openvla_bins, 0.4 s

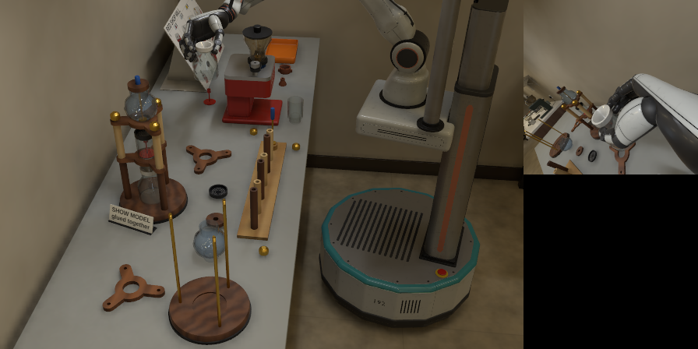R -194 -411 2117, 6 83 -55, -100 4 -5, 46, tips 21 29 176, 30 95 178, 5 98 178, -18 106 172, -40 94 155. Base. Camera 1244, -1 -81 -59

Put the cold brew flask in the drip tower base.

144 105 62 128 129 129 59 128 128 128 128 128 128 128 128 128 128 128 128 128 128 128 128 128 128
